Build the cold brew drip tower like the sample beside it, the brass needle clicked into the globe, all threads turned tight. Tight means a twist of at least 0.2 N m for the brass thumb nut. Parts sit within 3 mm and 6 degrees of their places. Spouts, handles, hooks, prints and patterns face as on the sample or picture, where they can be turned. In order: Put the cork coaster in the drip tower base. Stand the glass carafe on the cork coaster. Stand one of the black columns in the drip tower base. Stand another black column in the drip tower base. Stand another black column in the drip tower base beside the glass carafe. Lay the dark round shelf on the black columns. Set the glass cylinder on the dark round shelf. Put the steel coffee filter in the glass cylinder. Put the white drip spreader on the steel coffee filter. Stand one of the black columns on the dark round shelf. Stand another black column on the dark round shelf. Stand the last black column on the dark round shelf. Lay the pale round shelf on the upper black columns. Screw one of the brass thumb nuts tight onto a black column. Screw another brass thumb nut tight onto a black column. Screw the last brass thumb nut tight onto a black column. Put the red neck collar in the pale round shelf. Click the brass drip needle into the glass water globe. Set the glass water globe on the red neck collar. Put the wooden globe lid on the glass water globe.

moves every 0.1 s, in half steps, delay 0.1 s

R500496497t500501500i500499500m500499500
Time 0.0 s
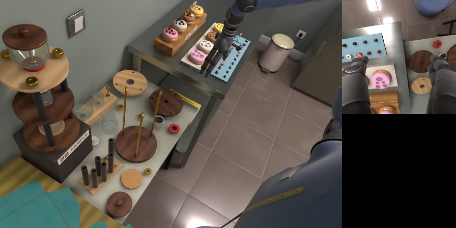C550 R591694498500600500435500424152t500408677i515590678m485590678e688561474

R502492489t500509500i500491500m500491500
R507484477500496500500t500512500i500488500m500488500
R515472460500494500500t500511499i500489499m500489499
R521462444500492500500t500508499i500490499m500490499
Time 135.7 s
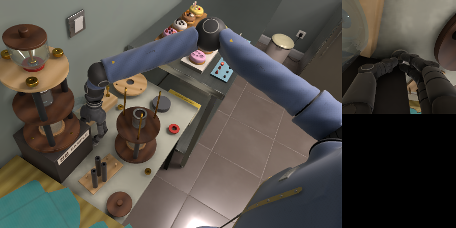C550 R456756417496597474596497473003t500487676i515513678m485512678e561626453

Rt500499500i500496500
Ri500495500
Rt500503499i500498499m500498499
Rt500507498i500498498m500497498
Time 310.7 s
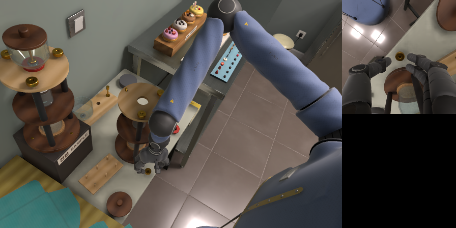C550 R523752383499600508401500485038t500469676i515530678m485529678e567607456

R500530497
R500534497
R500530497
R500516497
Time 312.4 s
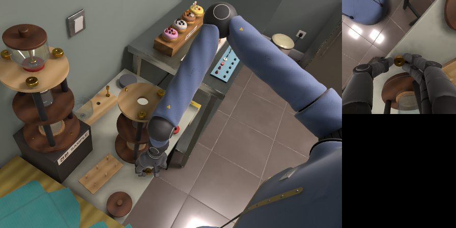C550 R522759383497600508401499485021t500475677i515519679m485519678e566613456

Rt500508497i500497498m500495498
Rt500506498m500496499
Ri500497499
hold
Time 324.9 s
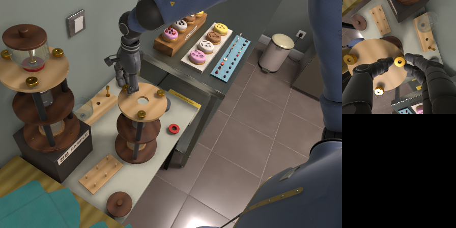C550 R490676426499600501454499589024t500476677i515522679m485523678e593534421

R500498497500508500500t500501500i500498500m500494500e497516524
R500498497500526500500t500500499i500499499m500498500e497518524
R500498497500548500500t500506498i500495498m500497499
R500498494500572500500m500498499
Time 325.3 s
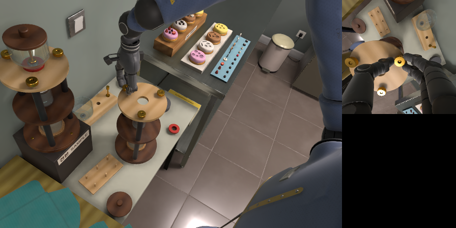C550 R490676426499600500464499593021t500476678i515520679m485519679e594536425

R500498494500590500500
R498498496500596500500
R498498496500598500500
R498498496500598500500
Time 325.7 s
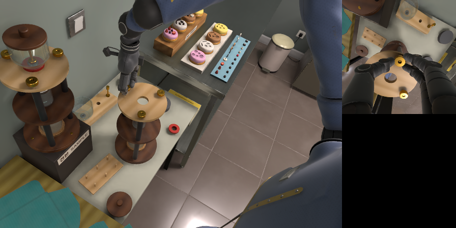C550 R490676426499600500527500596019t500478677i515520679m485520679e594541434

R497498497500598500500e492534533
R497498497501598499500
R500498497500598500500
R499498499500600500500
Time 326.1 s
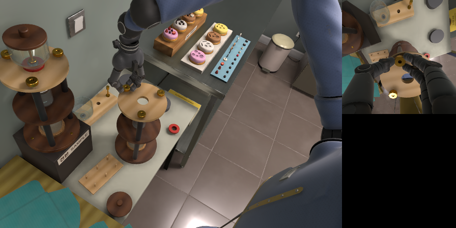C550 R490676426499600501590500543019t500478677i515520679m485520679e594550444

R499498499500598500500e491534527
R500498497500598500500
R500498497500598500500
R501498499500598500500e493534523
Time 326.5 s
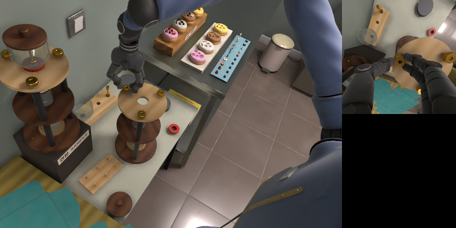C550 R489676426499600501597501477019t500478677i515520679m485520679e594556449

R501498499500598500500
R501498499500598500500
R501498499499600499500e493534520
R501500499499598499500m500496498
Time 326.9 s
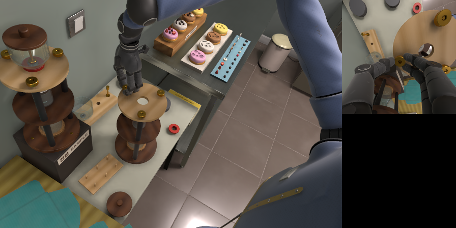C550 R490676427499600500547501412019t500478677i515520679m485520679e594564456

R501498496500594500500
R501498496500592500500e494528516
R503498497500594500500
R501498496500594500500
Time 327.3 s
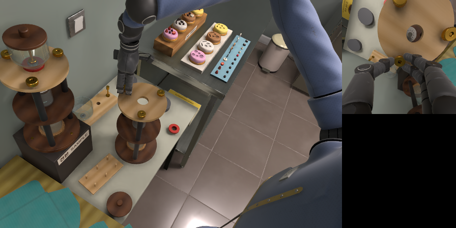C550 R490676427499600500484500401019t500478677i515520679m485519678e593569459

R501500496500594500500e491528513
R501498496500594500500
R501498496500594500500
R501498496499590499500e493526510
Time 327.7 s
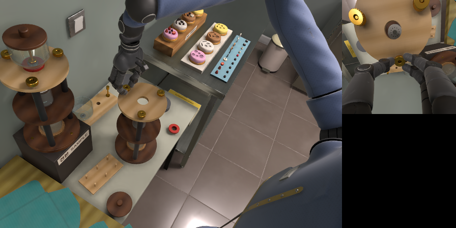C550 R490676427499600501422500437019t500478677i515520679m485519678e593574462

R501498496500586500500e497502497
R501498496500584500500e498490493
R501498496500588500500
R501498496500588500500e496512504
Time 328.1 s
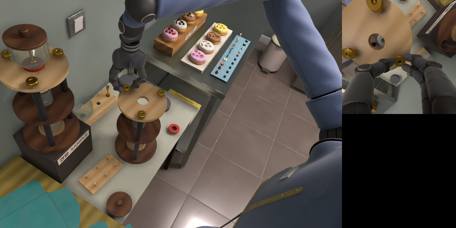C550 R491676426500600500400500508019t500478677i515520679m485519678e592576463

R501498496500574500500e500492494
R500498494500556500500e502474486
R500498494500530500500
hold
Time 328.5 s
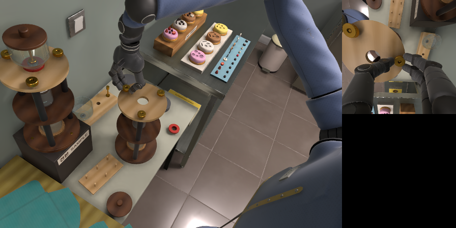C550 R491676426500600500416500554019t500478677i515520679m485519678e593573461

R500498497
R500498497
Rt500504499i500497500m500498500e499500499
R500498497500498500500t500501500i500499500m500499500e500492494
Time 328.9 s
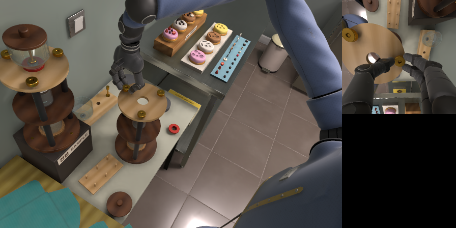C550 R491676426500600500418500557019t500478677i515520679m485519678e593573461

R500498497500496500500t500499500i500501500m500501500e501486490
R500498497501496501500t500498500i500502500m500502500e499484489
R500498497501490501500t500497500i500504500m500504500e499484489
R500498497500472500500t500495500i500505500m500505500
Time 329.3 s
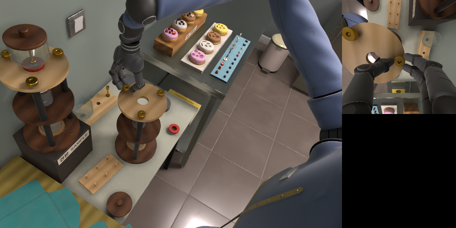C550 R490676426499600500416499555022t500476678i515521679m485521678e593569459

R500498497500450500500t500495499i500506499m500505500
R501498499500428500500i500504499m500504500e501482487
R501498499500414500500t500499499i500502499
R500496497500412500500e500476482
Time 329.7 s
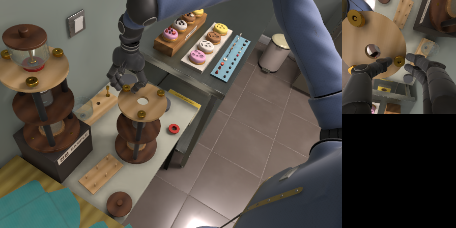C550 R490677426500600500402499521033t500471677i515527678m485526678e594565456

R500496497500416500500
R500496497501412501500e497492492
R499498499501406501500
R499500499500404500500e496480480
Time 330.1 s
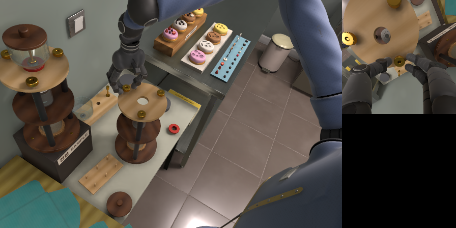C550 R490676426499600501411500455034t500471677i515527678m485527678e594560453

R500498497500402500500
R500494497500400500500
R500496497501402499500e494472471
R497496497501402501500
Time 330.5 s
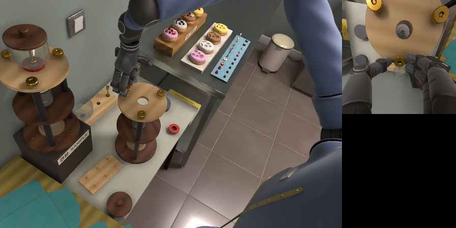C550 R490676427500600500476500403034t500471677i515527678m485527678e594552446

R498498496501402501500e495472466
R498498496500402500500
R500496494500400500500e494472465
R501496496500400500500
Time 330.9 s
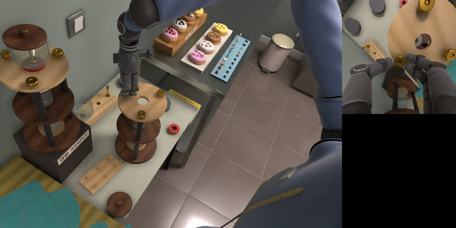C550 R490676427500600500541500409034t500471677i515527678m485527678e594547440

R501498496501402501500e494474462
R500498497501402501500
R500498494500402500500
R498496496500402500500e491478459
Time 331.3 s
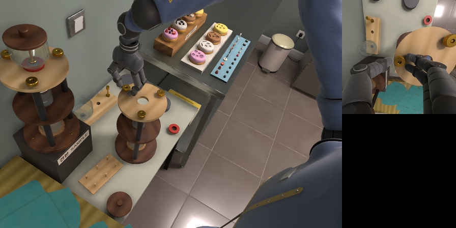C550 R490676426500600501596501472034t500471677i515527678m485527678e593539429

R501498496500402500500
R501496496500404500500
R501498496500404500500
R501496496500406500500
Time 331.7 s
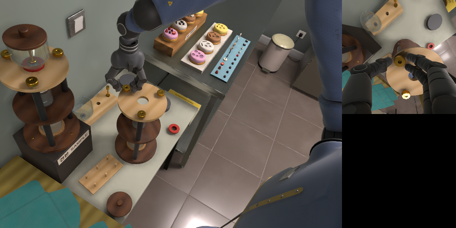C550 R489676426500600501589500546034t500471677i515527678m485527678e592534419

R501498496500408500500e495496488
R503496497500406500500e499504507
R503498497500406500500e498506509
R503498497500406500500e497504506
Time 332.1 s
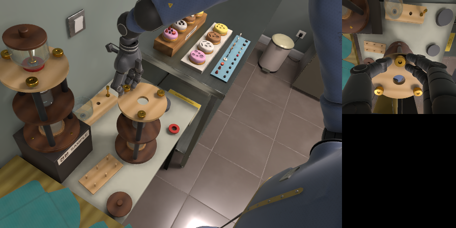C550 R490676426500600501544499590034t500471677i515527678m485527678e591532417

R503498497500406500500e497504503
R500496497500412500500e497506503
R500496497500426500500e496506504
R501498499500446500500e496504504
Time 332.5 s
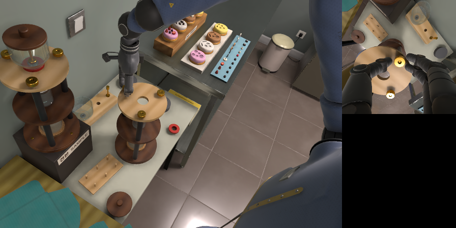C550 R490676426500600501468499595034t500471677i515527678m485527678e592532417

R503498497500474500500
R501498496
hold
hold
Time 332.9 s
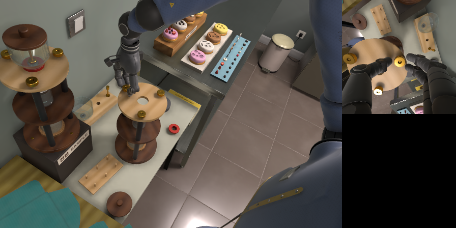C550 R490676426500600500452499588034t500471677i515527678m485527678e592532417

R500498497500502500500t500505500i500496500m500495500e496510513
R501498496500504500500e498514523
R503498497500504500500t500505500i500496500m500495500e498516526
R500498497500504500500t500505500i500496500m500495500e498516523
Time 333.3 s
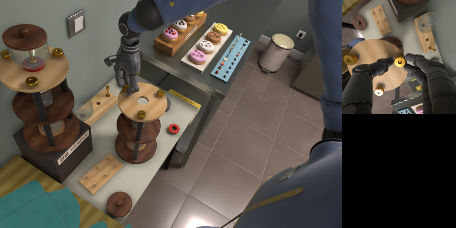C550 R490676426499600500454500589026t500475677i515524678m485523678e592533419

R500498497500506500500t500505500i500496500m500495500e497516521
R501498496503508500500t500501500i500496500m500495500e496516523
R498496496503526500500t500499500i500499500m500501500
R498498496500548500500t500504499i500498500m500497499
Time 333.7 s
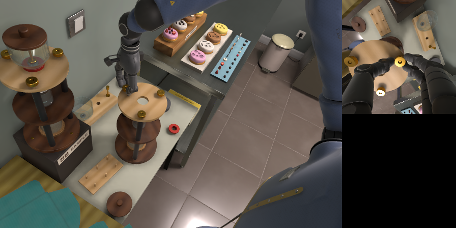C550 R490676426499600501460499592021t500477677i515521678m485520679e593535424

R500498494500572500500t500505498i500499499
R500498497500590500500
R498498496500596500500
R500498497500598500500t500504499e496534537
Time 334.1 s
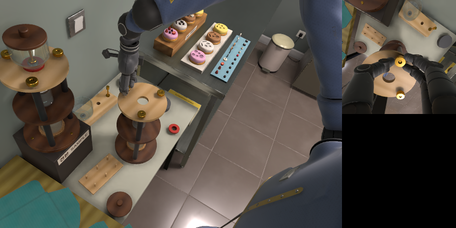C550 R490676426499600501527500596020t500478676i515521678m485520678e594542434

R500498497500600500500i500498500
R498498496500598500500
R500498497500598500500
R500498497500598500500e493534532
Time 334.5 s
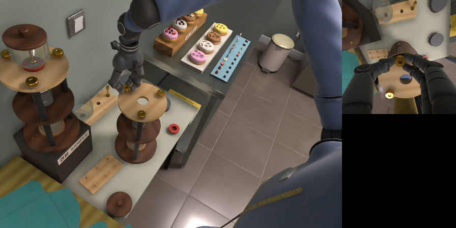C550 R490676426499600500581500559020t500478677i515521678m485520678e594547440

R500498497500598500500
R500498497500598500500
R500498497500600500500e491536527
R500498497500600500500
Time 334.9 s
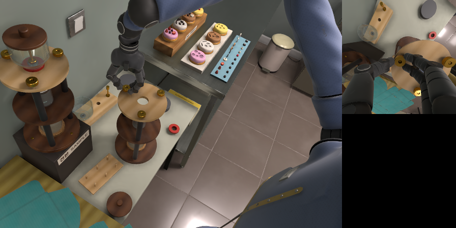C550 R489676426499600500597501477020t500478677i515521678m485520678e594556449

R501498496500598500500
R500498497500598500500e493534523
R501498496499598499500
R501498496499598499500
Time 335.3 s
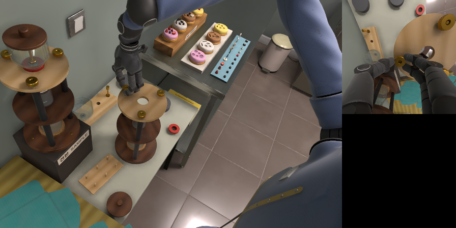C550 R490676427499600500554501416020t500477677i515521678m485519678e594563455

R501500496500598500500e494532519
R501498496500598500500
R501498496500596500500
R503500497500594500500e492530515
